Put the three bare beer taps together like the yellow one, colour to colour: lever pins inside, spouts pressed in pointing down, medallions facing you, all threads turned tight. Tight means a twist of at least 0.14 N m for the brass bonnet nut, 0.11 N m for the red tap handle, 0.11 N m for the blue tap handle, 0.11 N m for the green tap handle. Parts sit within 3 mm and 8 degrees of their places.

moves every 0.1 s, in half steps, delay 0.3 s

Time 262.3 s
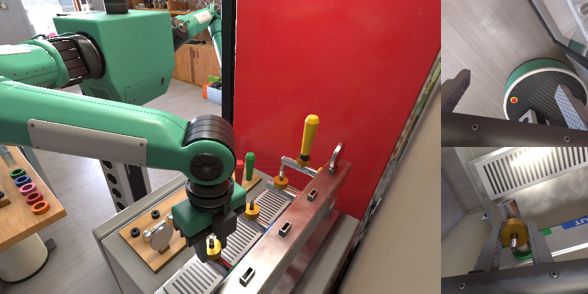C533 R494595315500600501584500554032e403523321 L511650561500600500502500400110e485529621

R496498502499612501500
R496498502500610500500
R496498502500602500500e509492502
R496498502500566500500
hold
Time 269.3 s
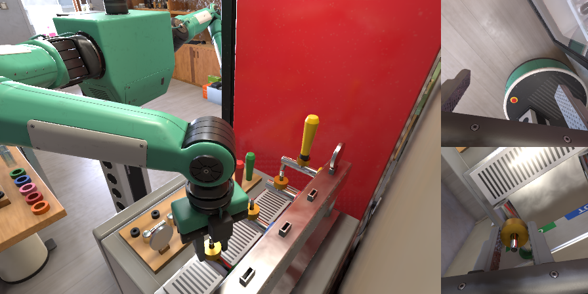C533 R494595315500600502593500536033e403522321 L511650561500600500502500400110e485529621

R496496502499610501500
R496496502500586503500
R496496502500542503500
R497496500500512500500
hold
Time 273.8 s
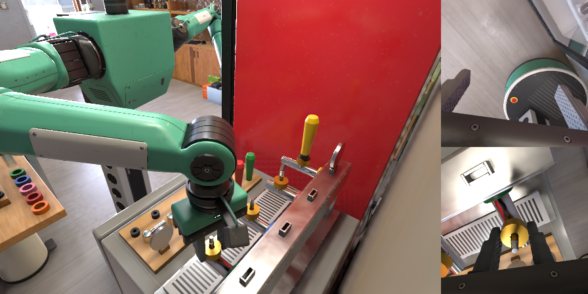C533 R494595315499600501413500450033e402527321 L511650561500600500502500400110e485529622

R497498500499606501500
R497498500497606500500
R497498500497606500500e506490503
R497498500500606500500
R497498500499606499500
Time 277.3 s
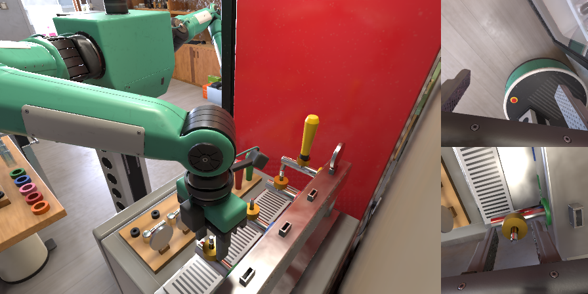C533 R494590316499600501572501431043e403519322 L511650561500600500502500400110e485529621

R482506573501398499500e489502498
R482514573500398500500
R480520572501398501500
R480524572503396500496
R482528570503396500500e504510498
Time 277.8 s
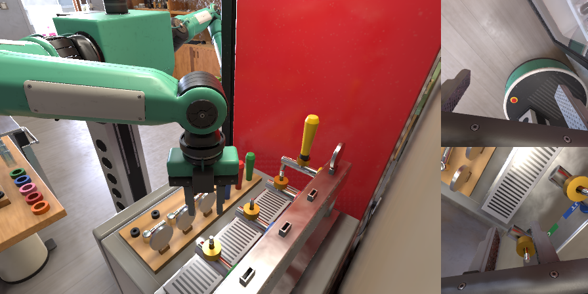C533 R491585331499600501599501515040e399517322 L511650561500600500502500400110e485529621

R483528569501398499500e508506500
R483530569501398499500e511510500
R480532569500398500500e514512499
R482534567500398500500e523512502
R483534566503396500500e521514500
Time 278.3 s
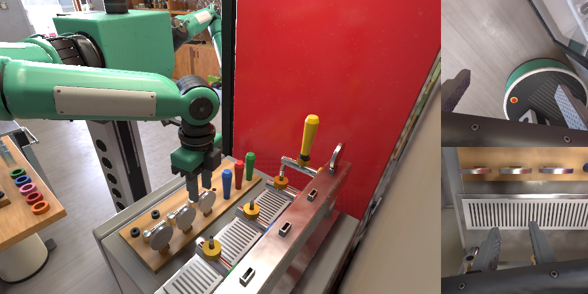C533 R486592350499600501544500590036e400519322 L511650561500600500502500400110e485529621

R483536566503396500500e526514502
R483536566501398499500e531514504
R482538564500398500500e536512506
R483540563500398500500e540514507
R483540563501398499500e537516507
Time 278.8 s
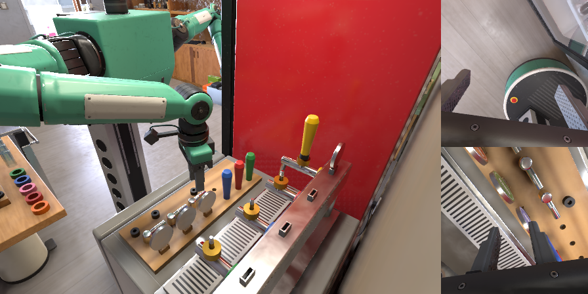C533 R482602368499600500450499587036e405523322 L511650561500600500502500400110e485529621

R484542562503396500500e543516509
R483546560501396501500e547520511
R484548556500398500500e550520513
R485554549500398500500e549524515
R486558542501402499500e546520515
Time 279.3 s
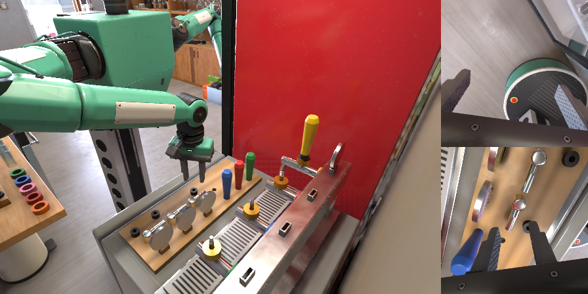C533 R478613385499600500400499508036e415526323 L511650561500600500502500400110e485529621

R490558526503422500500e536526514
R493548510500446500500
R496528502500472500500
R499506499
hold
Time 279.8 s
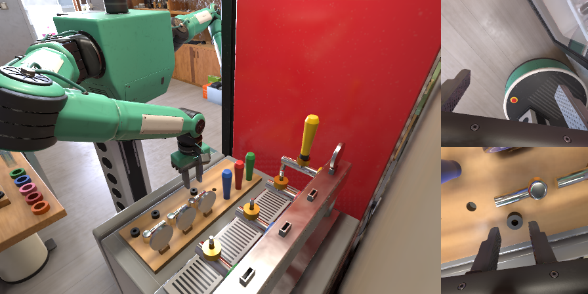C533 R476629396499600501428500431036e427532327 L511650561500600500502500400110e485529621

hold
R499510499
R497520497
R496526499
R497522500
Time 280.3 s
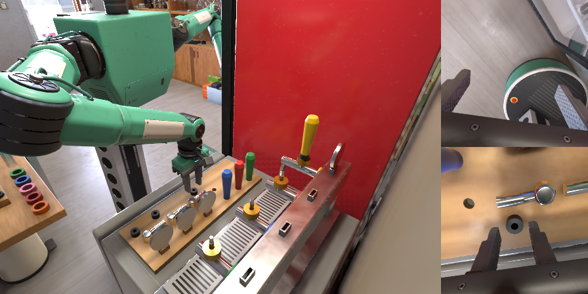C533 R476631396499600500433500425036e429534328 L511650561500600500502500400110e485529621

R497514500
hold
hold
R499498499500500500463
hold
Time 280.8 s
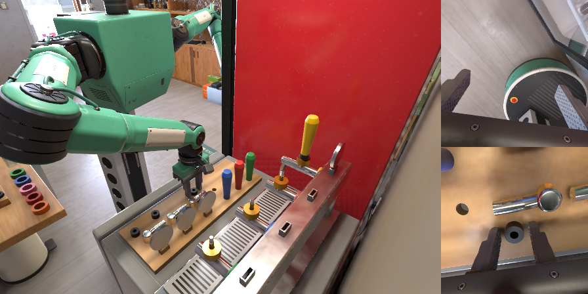C533 R476637396499600501433500426036e430538328 L511650561500600500502500400110e485529622

hold
hold
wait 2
R497476500
R500452497
R510428493e486454495
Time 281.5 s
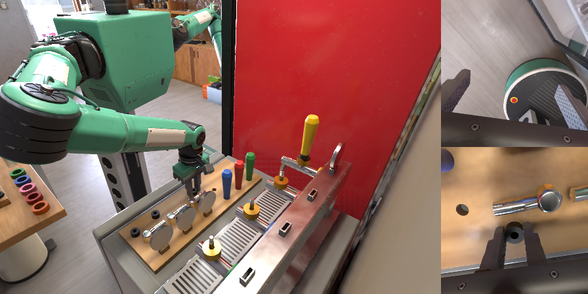C533 R476637396499600500433500426023e430538328 L511650561500600500502500400110e485529622

R521412486e484442496
R537408477
R551414468
R559420462
R563426458
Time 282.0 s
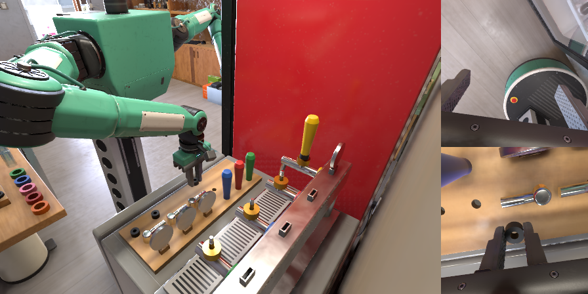C533 R478622394499600501433500425023e427529327 L511650561500600500502500400110e485529621

R567432456
R570436456e512472511
R572438454
R573442453
R576446450
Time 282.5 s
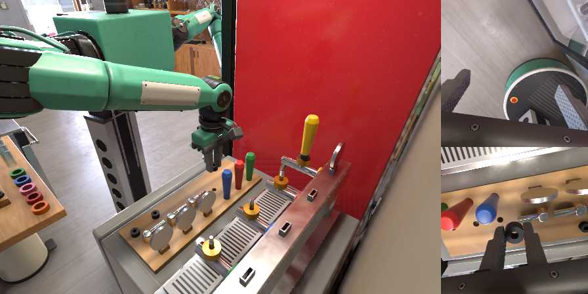C533 R495601384499600501433500425023e425520328 L511650561500600500502500400110e485529621

R579448450
R579454450e544488526
R579458450
R570470453
R558488461
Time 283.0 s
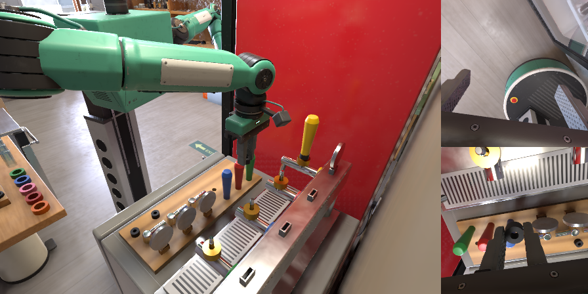C533 R516586372499600501434500425023e433515333 L511650561500600500502500400110e485529621

R537510474
R514524488
R501520496
hold
hold
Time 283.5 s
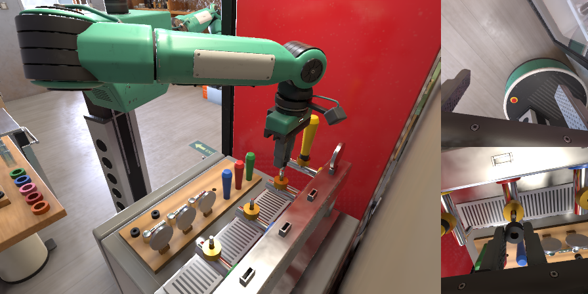C533 R533581361499600502434500425023e443516339 L511650561500600500502500400110e485529621

hold
R496514499
R496528499
R496536499
R496534499
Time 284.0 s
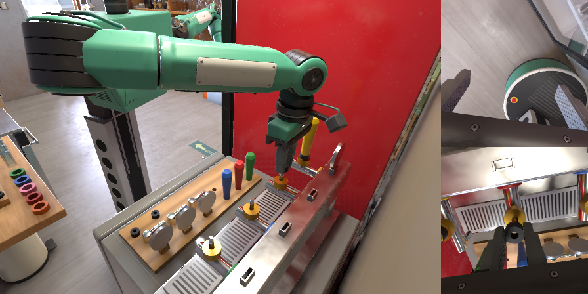C533 R534584361499600501434500425023e444517339 L511650561500600500502500400110e485529621

R496520499
hold
hold
R497498500500500500512
hold
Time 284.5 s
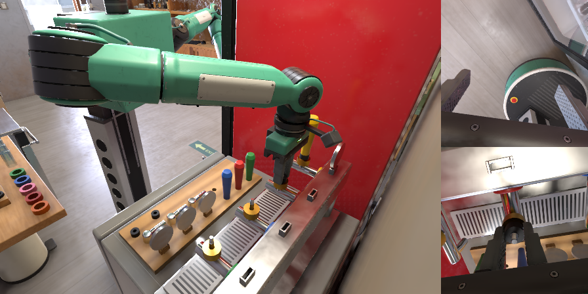C533 R534591360499600501434500425023e444521338 L511650561500600500502500400110e485529621

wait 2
R496496499
R496480499
R494462500e494478503
R482454502
R462458503
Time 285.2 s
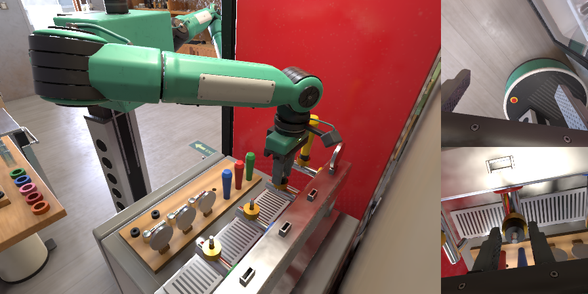C533 R534591361499600501434500425035e444521338 L511650561500600500502500400110e485529621

R431480507
R407502510
R396520513
R394528514e426504465
R394534514e428506469
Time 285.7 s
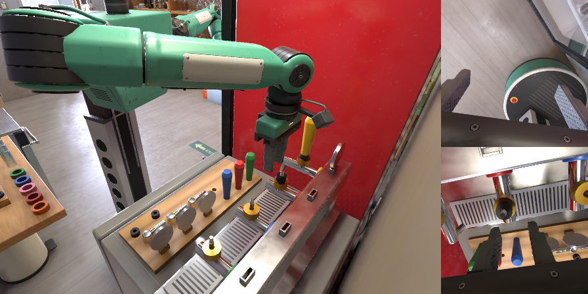C533 R526582362499600501434500425035e437515335 L511650562500600500502500400110e485529621

R394538514e427512471
R397542514e425518472
R399544513e431522477
R399546513e431526480
R401548513e431528483
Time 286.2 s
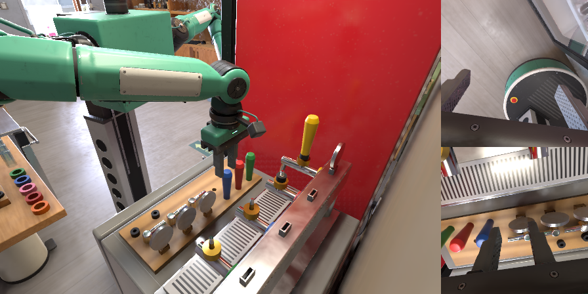C533 R498590365500600500434500425035e416517325 L511650561500600500502500400110e485529621

R403552514e430528485
R406556514500500500500
R410560512
R414568511
R427578509
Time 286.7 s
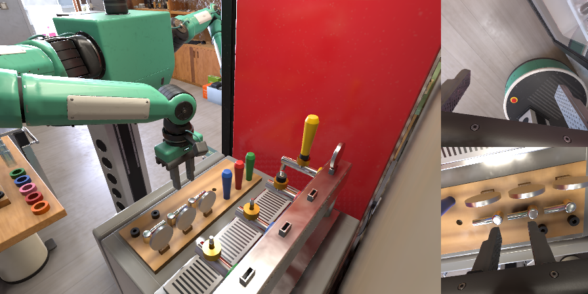C533 R471604369500600500433500425035e396524320 L511650561500600500502500400110e485529621

R442582507e467550497
R466572504
R486556501
R499528501
R499508501
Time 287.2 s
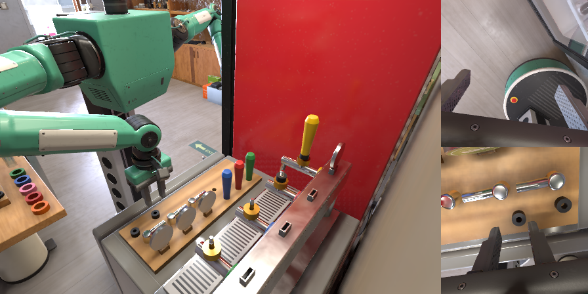C533 R451623372500600500433500425035e382535319 L511650561500600500502500400110e485529621

hold
hold
R497508500
R497520500
R497524500501498499500
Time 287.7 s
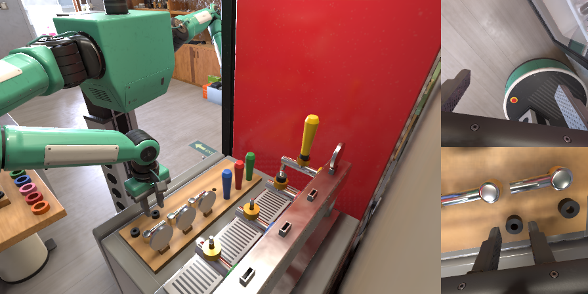C533 R450631372500600500433500426035e383539319 L511650561500600500502500400110e485529621

R497522500
R497512500
R499504501
hold
R499498501500500500465
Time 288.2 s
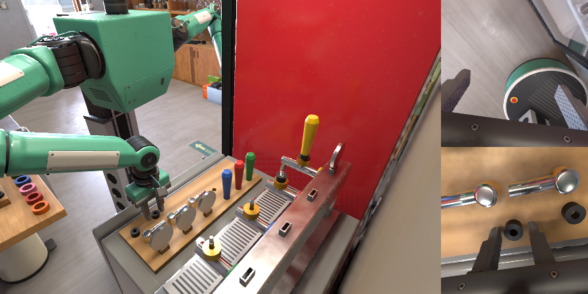C533 R450636372500600501434501425035e384541319 L511650561500600500502500400110e485529621

R497498500
hold
hold
hold
hold
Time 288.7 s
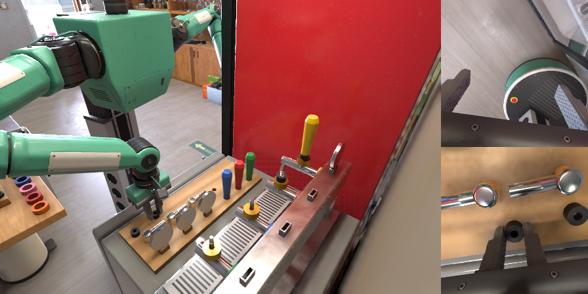C533 R450637372500600501434501425022e384541319 L511650561500600500502500400110e485529621

R500476500
R506452497
R522432488
R540422477500502500500
R558420469
R568424465
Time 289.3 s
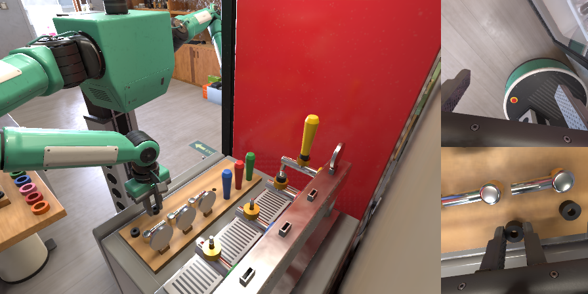C533 R451630371500600501434501425022e383539319 L511650561500600500502500400110e485529621

R571430462
R573432461
R575434460
R576436458e551468506
R576438458
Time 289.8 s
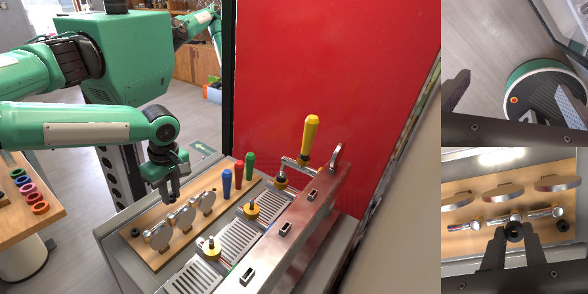C533 R468609362500600501434501425022e387532319 L511650561500600500502500400110e485529621

R577438457
R577442457
R579444458
R580446457e567474518
R579450456
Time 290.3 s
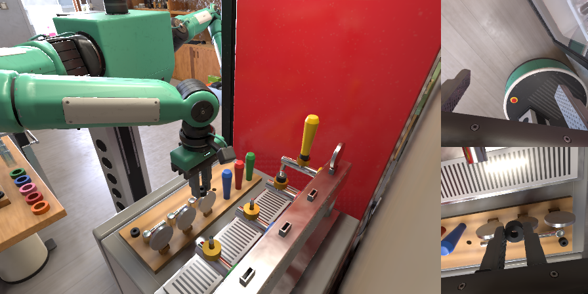C533 R489592351500600502434501425022e400525321 L511650561500600500502500400110e485529621

R572462460497500500500
R559480468
R536504479
R512520490
R500518497
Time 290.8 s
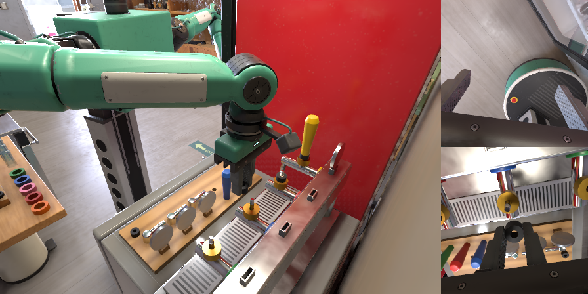C533 R510580340499600501434501425022e417519325 L511650561500600500502500400110e485529621

hold
hold
hold
R496514499
R496530499
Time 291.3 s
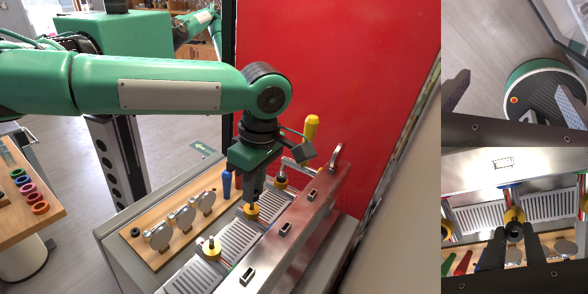C533 R514583338500600501434500425022e422521327 L511650561500600500502500400110e485529621

R496536499503500500500
R497532500
R497518500
R496506502
hold
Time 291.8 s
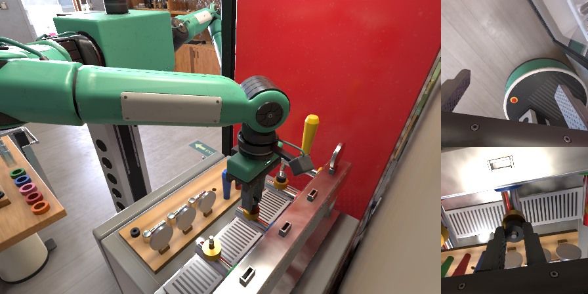C533 R514589338500600502434501425022e422523326 L511650561500600500502500400110e485529621

hold
R499500499500500500513
hold
hold
R497498500
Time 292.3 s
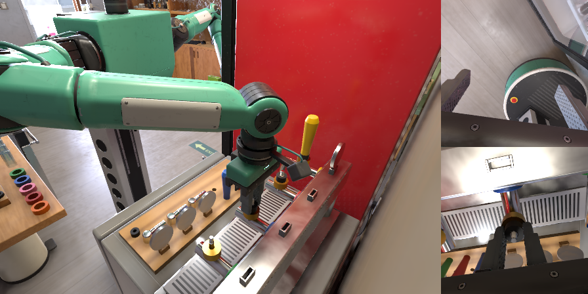C533 R514591338500600502434501425022e422525326 L511650561500600500502500400110e485529621

R497494500
R497480500e504484504
R496464502e502478504
R486456503
R471460506
R445482512
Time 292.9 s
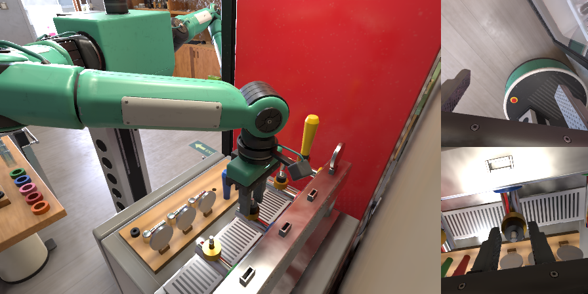C533 R514590338500600502434501425035e422523326 L511650561500600500502500400110e485529621

R424504517
R409522520
R405532521500500500500
R406540522e424520485
R408542524e426518489
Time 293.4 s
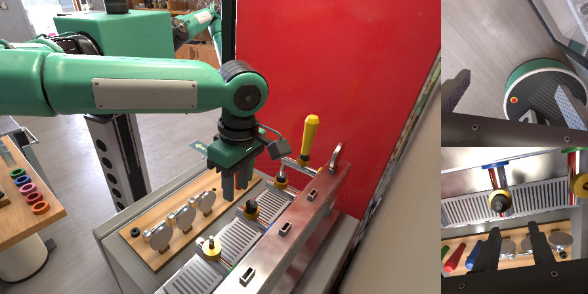C533 R503584341500600501434501425035e412521323 L511650561500600500502500400110e485529621

R409544522e426522492
R410546521e426526495
R412550522e426528498
R412552522e431528502
R413554521e431526504
